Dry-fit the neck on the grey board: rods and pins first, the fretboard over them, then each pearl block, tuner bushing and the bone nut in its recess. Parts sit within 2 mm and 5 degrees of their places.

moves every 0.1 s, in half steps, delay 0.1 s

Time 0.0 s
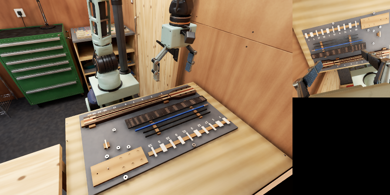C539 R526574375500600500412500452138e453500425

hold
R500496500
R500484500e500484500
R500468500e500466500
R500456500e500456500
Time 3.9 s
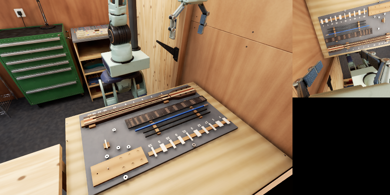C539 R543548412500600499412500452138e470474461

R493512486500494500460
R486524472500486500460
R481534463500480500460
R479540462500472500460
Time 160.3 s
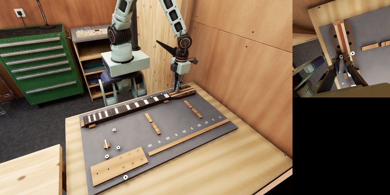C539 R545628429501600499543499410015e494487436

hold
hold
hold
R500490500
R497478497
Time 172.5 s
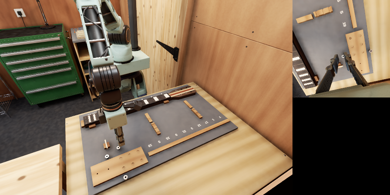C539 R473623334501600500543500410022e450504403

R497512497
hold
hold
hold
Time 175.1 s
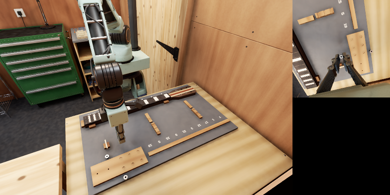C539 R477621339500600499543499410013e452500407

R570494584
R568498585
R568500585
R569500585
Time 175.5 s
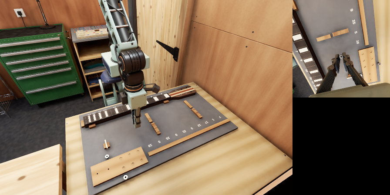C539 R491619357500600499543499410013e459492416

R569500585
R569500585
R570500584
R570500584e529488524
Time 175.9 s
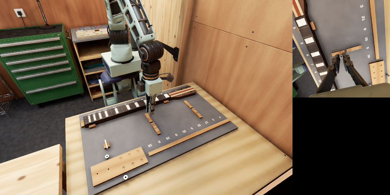C539 R507619375500600499543499410013e467487423

R570500584
R569500585
R568500583
R568500583
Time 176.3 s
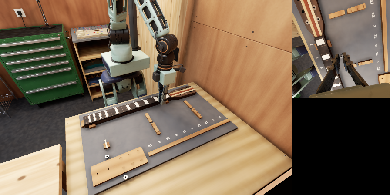C539 R522619394500600499543499410013e474484429

R569500585
R569500585
R568502583
R567506580
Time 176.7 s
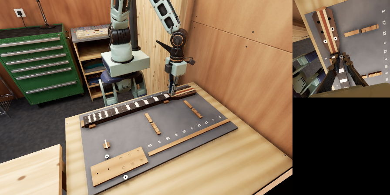C539 R537619412500600499543499410013e483484434

R563510576
R552516565
R542518549
R526520531
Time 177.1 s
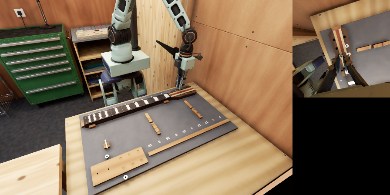C539 R550621428500600499543499410013e493486437

R513518515
R504512506
R502504501500500500500
hold
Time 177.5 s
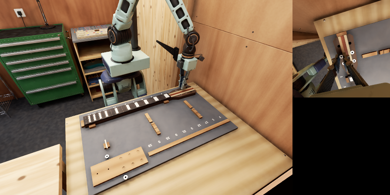C539 R554625433501600500543499410013e497488437

hold
R501502498
R501504498
R500506500
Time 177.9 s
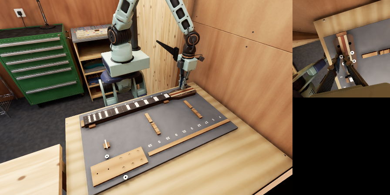C539 R554626433500600500543499410013e498488437

R500506500
hold
R500502500
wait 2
R500506500
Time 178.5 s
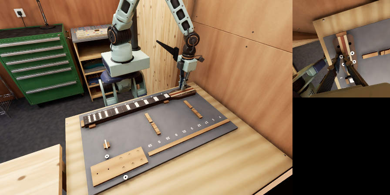C539 R554627433500600499543499410013e498489437

R500510500
hold
hold
R500500500500500500510
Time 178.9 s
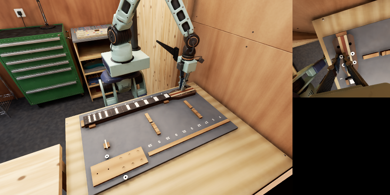C539 R554628433500600500543500410013e499490436

R500500500500500500509
hold
hold
R500502500
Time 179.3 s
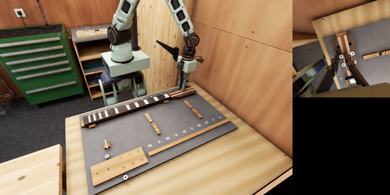C539 R554628433500600500543499410022e499489436

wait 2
R500490500
R498476495
R489466480500506500500
R479466462500514500500
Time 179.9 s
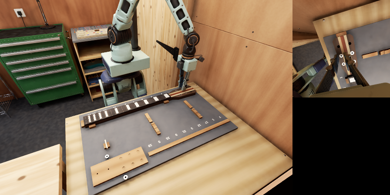C539 R554625432500600499543499410022e497488437

R468474440500522500500
R458484422500528500500
R451494413500528500500
R448498409500528500500
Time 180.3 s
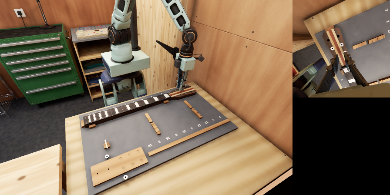C539 R547620420501600499529499404022e490485436

R449500407500530500500
R450500410500530500500
R450500410499530502500
R449500407499528502500
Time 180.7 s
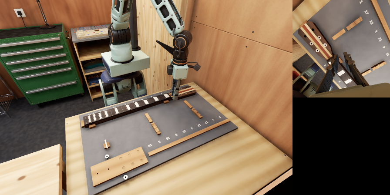C539 R536619400501600500507500400022e484486431

R450502410500528500500
R450500410498530499500
R448500409497530501500
R451500408499528502500
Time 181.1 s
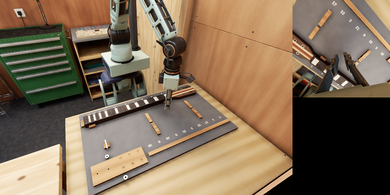C539 R525619380501600500485500401022e479488424

R449500407500528500500
R449500407498530499500
R448500409498530499500
R450502410499528502500
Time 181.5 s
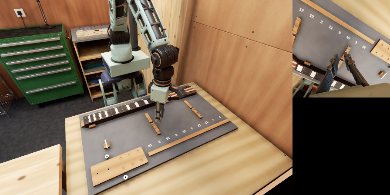C539 R514619360501600500464500407022e476493416

R451502408499528502500
R451500408498530499500
R449500407498530499500
R449500407497528501500
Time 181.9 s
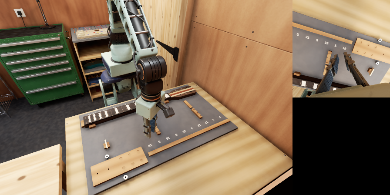C539 R503619341500600500444500417022e473501407

R451502408497528501500
R449504408498530499500
R451510413500530500500
R457516420499528502500
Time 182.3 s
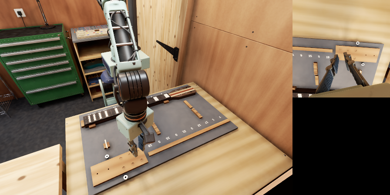C539 R492619320500600500427500431022e470512397

R465524432497524501500
R474530449498520499500
R484528471498514499500
R493522486497508501500
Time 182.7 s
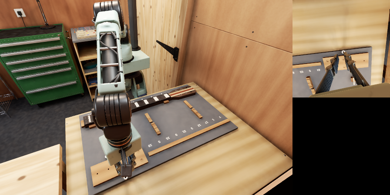C539 R484624306500600501416501446022e469528388

R498512495
hold
hold
hold
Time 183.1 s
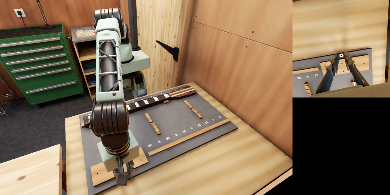C539 R483628304500600500414500449022e469531387

R500508500
R500518500
R500518500
R500510500
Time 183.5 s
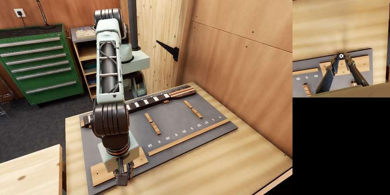C539 R483629304500600500414500449022e469532387

hold
hold
R500500500500500500478
hold
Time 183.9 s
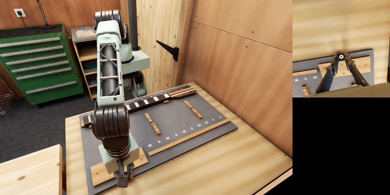C539 R483631304500600500414500449022e469532386

hold
hold
hold
hold
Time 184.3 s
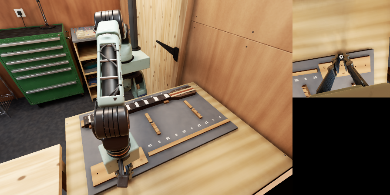C539 R483631304500600500414500449013e469532386

hold
hold
R500486500
R501472503
R509458515500494500500
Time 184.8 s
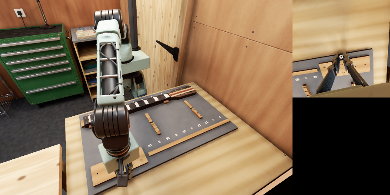C539 R483629304500600499414500449013e469532387

R520454529500486500500
R536458551500478500500
R549474572500474500500
R557486584502472501500e507432543
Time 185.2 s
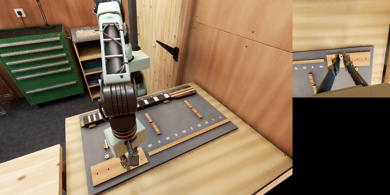C539 R489620313500600499421499439013e470520392

R558492587502470501500e508442541
R558498587503470499500
R561500588503470499500
R562500588502472501500
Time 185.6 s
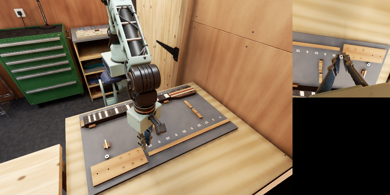C539 R501619331500600499436499423013e472507402

R561500588502472501500
R560500588501472498500
R560500588501470498500
R560498588502470501500
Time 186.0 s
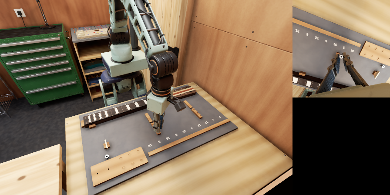C539 R515619351501600499454499411013e476498410

R560500586502472501500
R561500588502472501500
R560500588500470500500
R560500586500470500500
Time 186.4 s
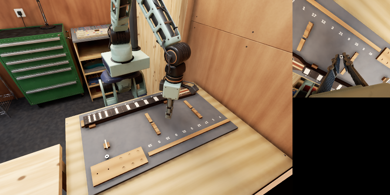C539 R528619370500600499475499403013e481493418

R560500588503470499500
R560500588503472499500
R560500588500472500500
R562500587500472500500
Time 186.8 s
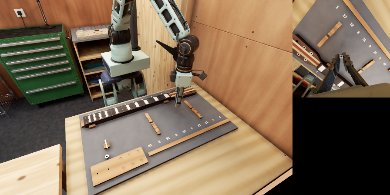C539 R541619389500600499497499400013e486490425

R560500586502470501500
R560500586503470499500
R560502586501472498500
R557506584500472500500
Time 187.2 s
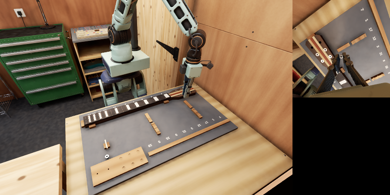C539 R554619408500600499519499402013e493490430

R553510578500472500500
R547516567501474498500
R536522551501478498500
R521522531501486498500
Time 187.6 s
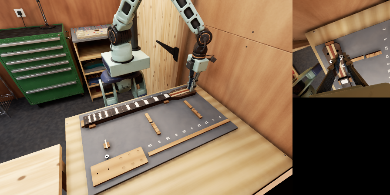C539 R565622424500600499539499408013e501492434

R509520515500494500500
R502512505500498500500
hold
hold
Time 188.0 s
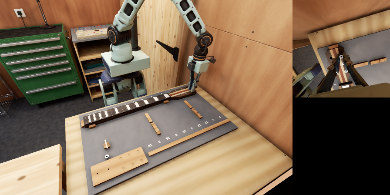C539 R568625427501600499543499410013e504494434

hold
R500502500
R500504500
R501506498
R501506498
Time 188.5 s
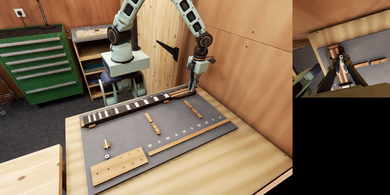C539 R567626427501600499543499410013e505494433

R500504500
hold
hold
hold
R498506499
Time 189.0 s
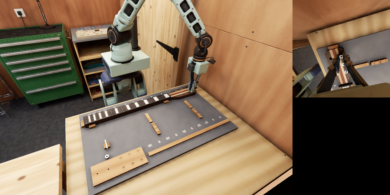C539 R568627427501600499543499410013e505495433

R500510500
R500508500
hold
hold
R500502500500500500510
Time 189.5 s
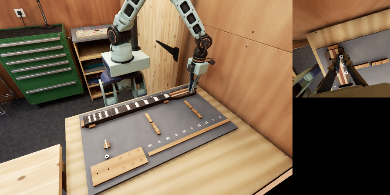C539 R567628427501600499543499410013e506495433

R500502500500500500509
hold
hold
hold
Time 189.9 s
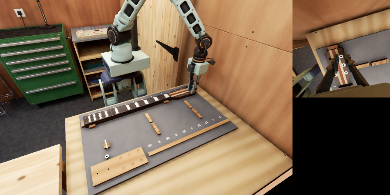C539 R568628427501600499543499410022e506495433

hold
R500490500
R496476498
R485466485500506500500
R469466471500514500500
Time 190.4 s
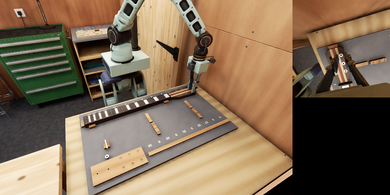C539 R567624426501600499543499410022e504494433

R451474452502524501500
R437484439502528501500
R429492429500530500500
R426496426500532500500
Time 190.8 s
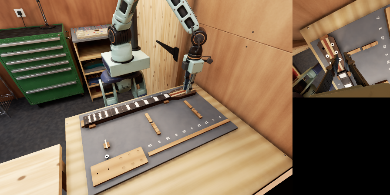C539 R555619415501600500526500403022e495489433

R425500427500532500500
R425500427499530502500
R427500428499530502500
R427500428500532500500
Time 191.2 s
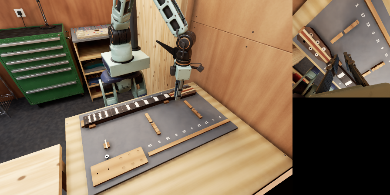C539 R539619399501600500503500400022e486487431

R425500427500532500500
R425500427499530502500
R428500426499530502500
R426500426499530502500
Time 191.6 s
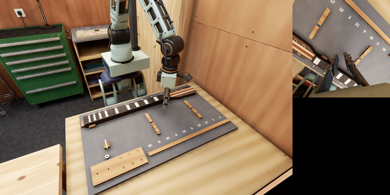C539 R523619383500600500479500402022e480487427

R424500425500532500500
R427500428500530500500
R425502427499530502500
R425500427497532501500
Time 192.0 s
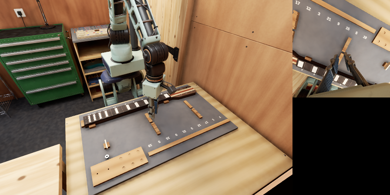C539 R507619367501600500457500410022e474488422

R425500427498532499500
R428500426500530500500
R428500426499530502500e472524466
R426500426499532502500
